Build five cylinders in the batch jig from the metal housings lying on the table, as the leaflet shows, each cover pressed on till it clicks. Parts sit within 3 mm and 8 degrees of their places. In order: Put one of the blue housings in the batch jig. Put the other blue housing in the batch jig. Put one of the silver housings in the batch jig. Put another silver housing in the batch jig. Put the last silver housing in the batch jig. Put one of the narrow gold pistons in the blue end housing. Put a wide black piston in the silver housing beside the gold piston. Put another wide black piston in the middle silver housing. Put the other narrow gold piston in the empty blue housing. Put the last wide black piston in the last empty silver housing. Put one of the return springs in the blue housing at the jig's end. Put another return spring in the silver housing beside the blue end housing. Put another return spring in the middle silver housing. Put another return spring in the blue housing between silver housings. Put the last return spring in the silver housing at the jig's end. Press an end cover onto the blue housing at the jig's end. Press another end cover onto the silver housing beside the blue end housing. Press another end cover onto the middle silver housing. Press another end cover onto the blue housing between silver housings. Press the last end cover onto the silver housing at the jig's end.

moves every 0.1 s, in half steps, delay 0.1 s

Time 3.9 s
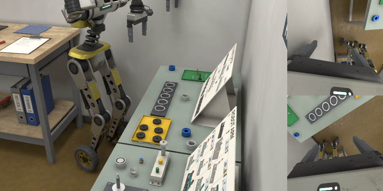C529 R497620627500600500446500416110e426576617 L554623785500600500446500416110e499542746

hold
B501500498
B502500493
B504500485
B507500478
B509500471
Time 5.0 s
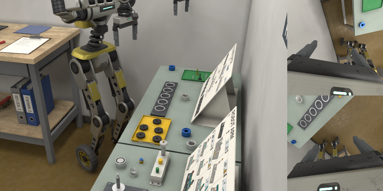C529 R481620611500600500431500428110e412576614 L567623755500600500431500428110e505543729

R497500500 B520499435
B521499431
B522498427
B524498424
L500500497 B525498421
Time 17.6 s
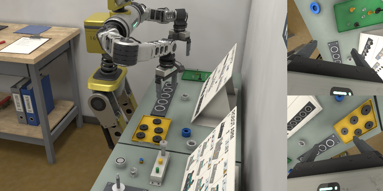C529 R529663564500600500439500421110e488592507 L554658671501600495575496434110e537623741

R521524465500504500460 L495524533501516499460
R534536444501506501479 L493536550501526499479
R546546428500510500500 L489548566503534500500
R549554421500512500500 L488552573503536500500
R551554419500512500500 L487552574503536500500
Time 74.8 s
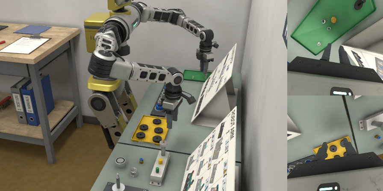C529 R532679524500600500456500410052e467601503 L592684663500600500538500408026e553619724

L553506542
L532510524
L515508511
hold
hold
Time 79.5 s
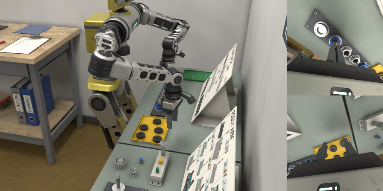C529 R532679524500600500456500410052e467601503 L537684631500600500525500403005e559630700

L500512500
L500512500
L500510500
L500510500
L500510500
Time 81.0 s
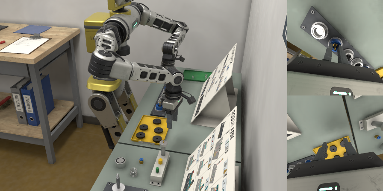C529 R532679524500600500456500410052e467601503 L537690631501600500525500403018e558633700

L503470505
L511462523500500500508
L527474557
L542490586
L546498598e465460608
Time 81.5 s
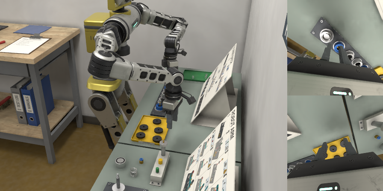C529 R532679524500600500456500410052e467601503 L541684640501600500525500403026e558629708

L549500598
L551500596
L556500593
L566500586
L578500572
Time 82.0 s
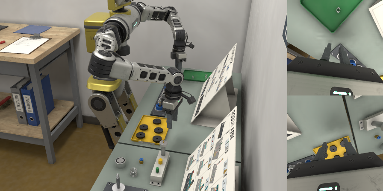C529 R532679524500600500456500410052e467601503 L556684666500600499525499403026e545619735

L591500555
L601500534
L606500514
L609500498e543498458
L608500490
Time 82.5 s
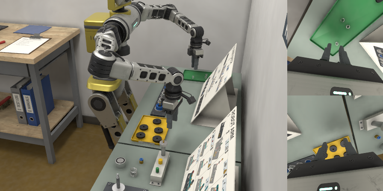C529 R532679524500600500456500410052e467601503 L582684676500600499525499403026e543616738

L608498484
L605500479
L605500473
L601500462501502499500
L588502456
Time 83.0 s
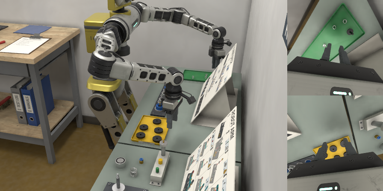C529 R532679524500600500456500410052e467601503 L611684671499600500525500403026e556617720

L562508461501500499500
L534512474
L514508488
L501504496
hold
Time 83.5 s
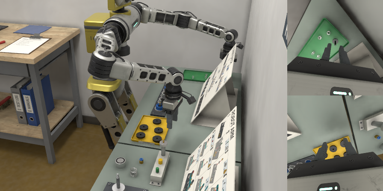C529 R532679524500600500456500410052e467601503 L623685663499600500524500403026e563619701

hold
L500512500
L500522500
L501524499
L501520499e500502492
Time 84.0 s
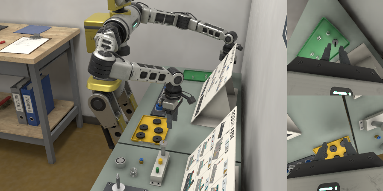C529 R532679524500600500456500410052e467601503 L623688663500600500524500403026e562620701

L500516500
L500512500
hold
hold
L500500500500500500474
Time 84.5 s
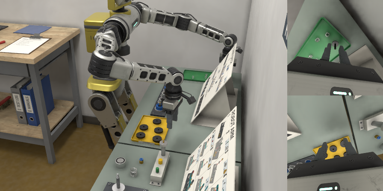C529 R532679524500600500456500410052e467601503 L623692663500600500524500403026e562621699

hold
hold
hold
L500496500
L500478500
L499454501
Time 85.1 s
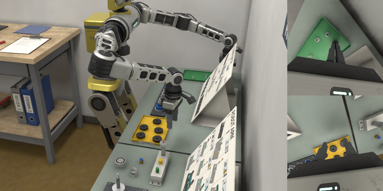C529 R532679524500600500456500410052e467601503 L623692663500600500524500403005e562621699

L485436511500496500500
L466430523500494500500
L436456529499492501500
L411484525499488501500e465486590
L396500509500484503500
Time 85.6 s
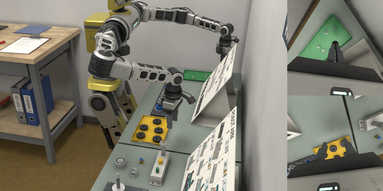C529 R532679524500600500456500410052e467601503 L615677667501600500528500404005e560615713

L393502490500482503500
L395502476500478503500
L396502466499474501500
L397502462499476501500
L397502462500480503500
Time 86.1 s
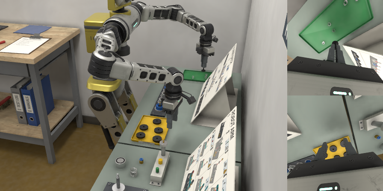C529 R532679524500600500456500410052e467601503 L587677664501600500546500411005e552615727

L400502462501482501500
L399502460500482500500e505508488
L400502459499482501500e509512481
L402500460499482501500e513516474
L404502463500482503500e516520464
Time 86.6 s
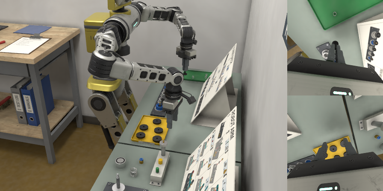C529 R532679524500600500456500410052e467601503 L560677654501600500561500421005e552618726

L415506466501482501500
L444522479
L474536490
L491526498
L499508499
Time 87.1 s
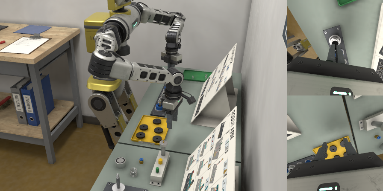C529 R532679524500600500456500410052e467601503 L541682647500600501569501428005e555624718

hold
L500500500
hold
L500504500
L500510500
L500512500
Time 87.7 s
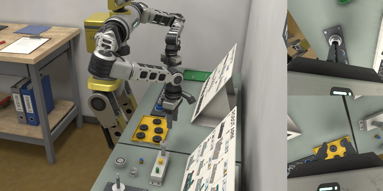C529 R532679524500600500456500410052e467601503 L541683647500600501569501428005e555625718

L500510500
L500510500
L500512500
L501512499
L501510499
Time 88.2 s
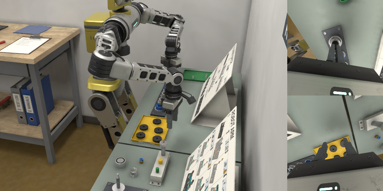C529 R532679524500600500456500410052e467601503 L541687647500600501569501428005e554627718

L500510500
L499510501
L499510501
L500510500
L500508500
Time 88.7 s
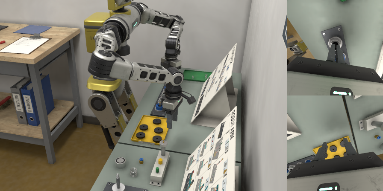C529 R532679524500600500456500410052e467601503 L541689647500600501569501428005e554628718

hold
hold
L500500500500498500513
hold
hold
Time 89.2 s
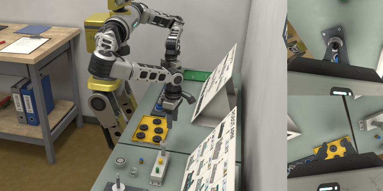C529 R532679524500600500456500410052e467601503 L541690647500600501570500429018e553628718

hold
L501494501
L501478501
L510466507499504499506
L529472521500512500500
L549484536499520501500
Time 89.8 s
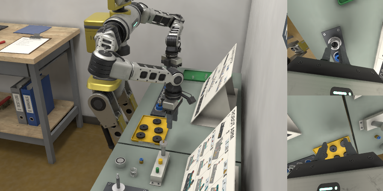C529 R532679524500600500456500410052e467601503 L543685648500600500568500427024e554626719

L565494547499528501500
L572498554500532500500
L577500555500532500500e478468542
L577500555500532500500e481468536
L577500555499532499500
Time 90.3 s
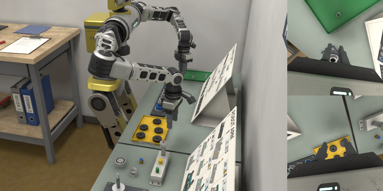C529 R532679524500600500456500410052e467601503 L562684662499600499546500411024e548618731

L571504553499530499500
L558512544501526499500
L541522532501518499500
L521534516
L506534505500502500500
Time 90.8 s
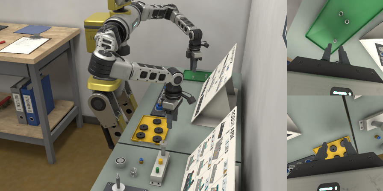C529 R532679524500600500456500410052e467601503 L577687673500600499525499403024e545615736

L500518500
L500504500
hold
hold
L500514500
L500528500501502499500
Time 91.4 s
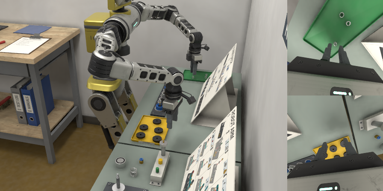C529 R532679524500600500456500410052e467601503 L577691673500600499525499403024e545617735

L500526500
L501516499
L500510500
hold
L500500500
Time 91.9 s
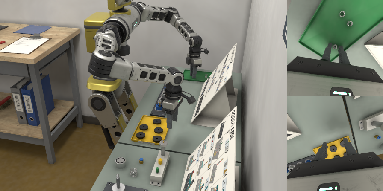C529 R532679524500600500456500410052e467601503 L577696673500600500524500403024e545619734

L500498500500500500485
hold
hold
hold
L500496500
L500478500
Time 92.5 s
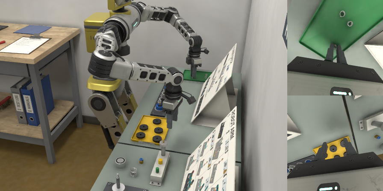C529 R532679524500600500456500410052e467601503 L577696673500600500524500403011e545619734

L498456496
L489438479
L475432456
L459456431e531492466
L452484416e540504450
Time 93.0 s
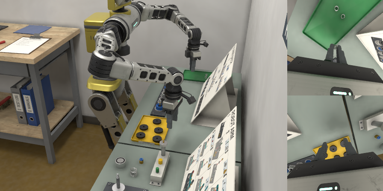C529 R532679524500600500456500410052e467601503 L573682667501600500524499403011e546616734

L447498409e543514434
L445502408
L444502407
L443500408
L445500408
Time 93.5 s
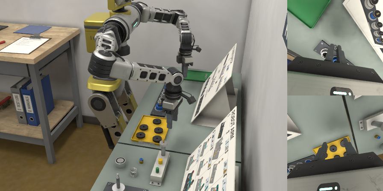C529 R532679524500600500456500410052e467601503 L558682642500600500524500403011e557619716

L445500408e523516402
L445500408e517512400
L447500409e509514398
L445500408e500516398
L445500408e491514396
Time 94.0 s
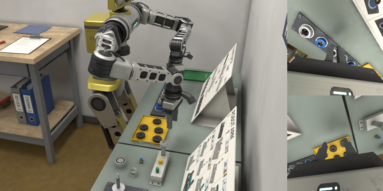C529 R532679524500600500456500410052e467601503 L543682617500600500524500403011e563624689

L445500408e484510397
L445500408e476510401
L447500409e469506403
L450500412e464502409
L461506433
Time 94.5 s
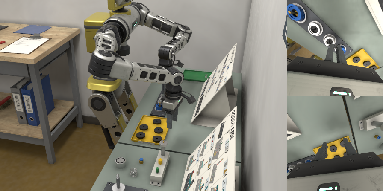C529 R532679524500600500456500410052e467601503 L528682592500600500524500403011e557627661

L474510458
L489508479
hold
L500500500
hold
hold
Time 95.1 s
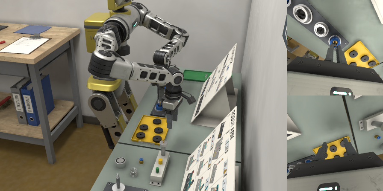C529 R532679524500600500456500410052e467601503 L523683583500600500524500403011e551628650

L499506499
L497512500
L497520500
L500526500
L500528500
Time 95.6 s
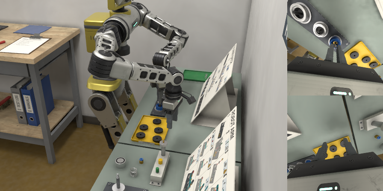C529 R532679524500600500456500410052e467601503 L523686583500600500524500403011e551629650

L500524500500500500509
L500514500
hold
hold
L501496501
L503478503
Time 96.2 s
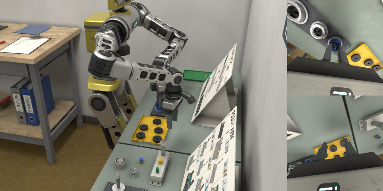C529 R532679524500600500456500410052e467601503 L523690583500600500524500403020e550631650

L508462509500498500504
L527466532500496500500
L550482561500492500500e537484563
L562492577500490500500
L565498583501492501500
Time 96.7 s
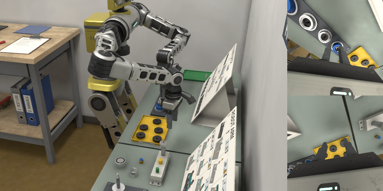C529 R532679524500600500456500410052e467601503 L529684591500600500527500404024e556628658

L565500583501492501500
L567502581500490500500
L567500581500490500500
L565500583503492500500e506484589
L565500583503492500500e502478588
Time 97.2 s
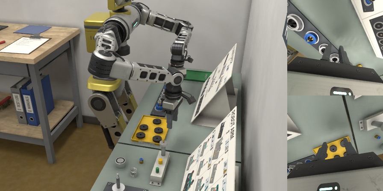C529 R532679524500600500456500410052e467601503 L547684613500600499536499407024e562626684

L567500581500490500500
L567500581500490500500
L565500580500492500500
L567500581500492500500
L565502583501490499500
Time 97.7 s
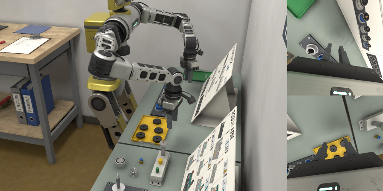C529 R532679524500600500456500410052e467601503 L566683635500600499543500410024e560622707

L565502583501490499500
L567500581500490500500e480482549
L567500581501490501500e482482541
L567500581500492500500e481488536
L564504579500492500500e482490532
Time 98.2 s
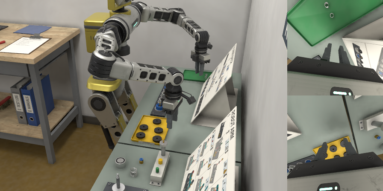C529 R532679524500600500456500410052e467601503 L584684658500600500551500414024e554618723

L556514572501492499500
L536530543501494499500
L514540518
L503528503
hold
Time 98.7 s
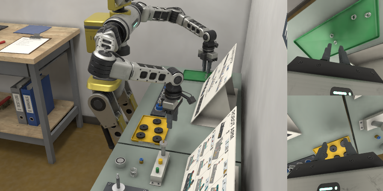C529 R532679524500600500456500410052e467601503 L596689672500600500556500417024e551618727

L500500500
hold
L500502500
L500514500
L500528500
L500526500
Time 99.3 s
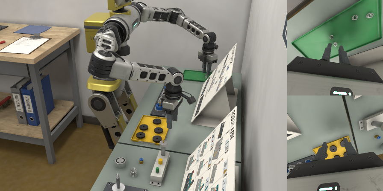C529 R532679524500600500456500410052e467601503 L596692673500600500556500417024e551619727

L501518499
L501508499
hold
hold
L500500500500500500485
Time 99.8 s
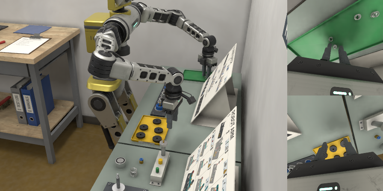C529 R532679524500600500456500410052e467601503 L596696672500600500556500417024e551621726

hold
hold
hold
L500488500
L500468500500500500497
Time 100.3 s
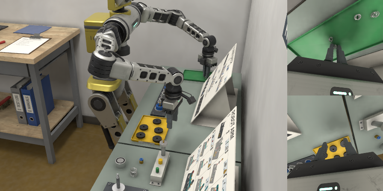C529 R532679524500600500456500410052e467601503 L596696672500600500556500417012e551621726

L493446493
L478432477
L461442457500504500500e507476498
L444470439500510500500
L434492427501512501500
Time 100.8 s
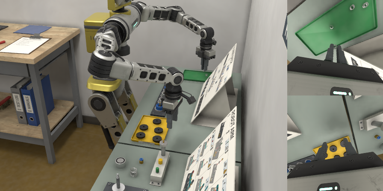C529 R532679524500600500456500410052e467601503 L590682666501600500554499416011e552616727

L428500425500512503500
L429502423499510501500
L431502424500510500500
L429500423500512500500e524508446
L429500423500510500500
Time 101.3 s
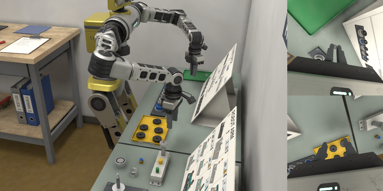C529 R532679524500600500456500410052e467601503 L571682645500600500545500411011e557619717

L429498423499510501500
L428500425499510501500
L431500424500510500500
L431500424500510500500
L429500423499510501500e506508412
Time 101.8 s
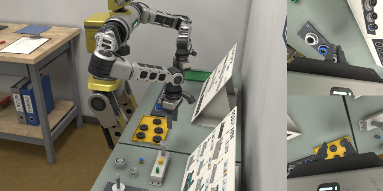C529 R532679524500600500456500410052e467601503 L551681624500600500536500407011e562623698

L429500423500512500500e501508406
L431500424500512500500e492512407
L429500426499510501500e485512409
L441502437499508501500
L459508455500506500500
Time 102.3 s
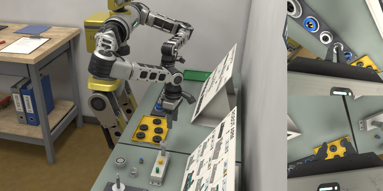C529 R532679524500600500456500410052e467601503 L532681604500600500527500404011e561626673

L476510476499504499500
L490506491
hold
hold
L503506500
L503512500
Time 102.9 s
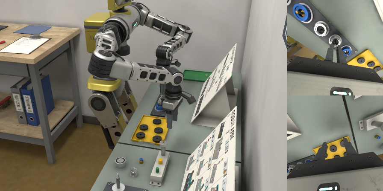C529 R532679524500600500456500410052e467601503 L527683599500600500524500403011e558628665

L503520500
L500526500
L499528501
L500524500500500500509
L500514500
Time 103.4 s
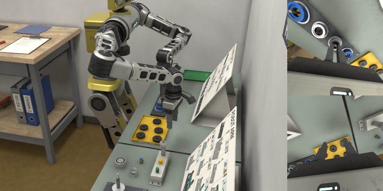C529 R532679524500600500456500410052e467601503 L527689599500600500524500403011e557631665

hold
hold
L501496501
L503478503
L509460508500500500504
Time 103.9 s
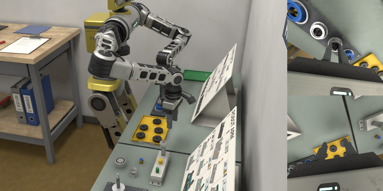C529 R532679524500600500456500410052e467601503 L527690599500600500524500403020e557631666

L532466537
L556482564
L569494578e521478591
L570498581e514478596
L570500581e505480596
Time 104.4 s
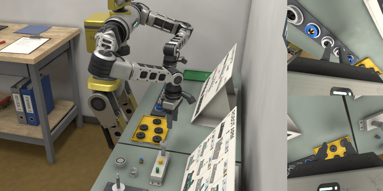C529 R532679524500600500456500410052e467601503 L538684611500600499524499403024e562626680

L570500581
L571500583
L571500580
L571500580
L571500580
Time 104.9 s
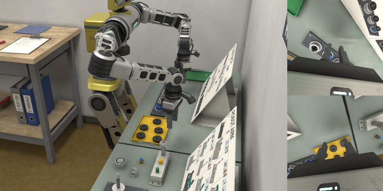C529 R532679524500600500456500410052e467601503 L558683634500600499524499403024e561621706

L571500583
L571500583e476478559
L571500580e479478548
L571500580
L570500581
